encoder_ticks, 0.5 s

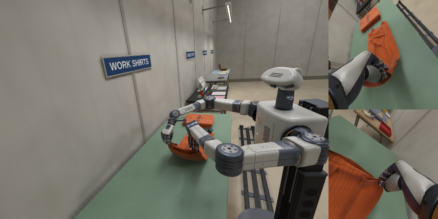R joints 93 40 -99 69 124 -48 -44, 686 -177 187, 7 12 -99, 51 85 14, 0, tips 18 39 125, 23 53 126, 7 49 126, -13 47 122, -28 49 109. L joints 92 14 -93 87 107 -60 -29, 491 -93 187, 1 9 -100, 13 99 10, 0, tips 15 -37 125, 23 -52 126, 3 -51 127, -13 -47 122, -28 -49 109. Torso joints 688. Base. Camera 563 783 795, 13 -94 -33, -99 -9 -11
3104,2503,918,2829,3464,1507,1544,0,18,39,125,23,53,126,7,49,126,-13,47,122,-28,49,109,3097,2212,995,3043,3263,1368,1722,0,15,-37,125,23,-52,126,3,-51,127,-13,-47,122,-28,-49,109,688,0,0,2048

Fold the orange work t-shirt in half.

3137,2555,912,2858,3504,1488,1519,0,19,73,108,20,34,118,5,39,120,-13,47,122,-28,50,109,3147,2157,993,3020,3278,1344,1777,0,20,-74,108,19,-34,117,5,-38,120,-13,-48,122,-28,-49,109,686,0,0,2048
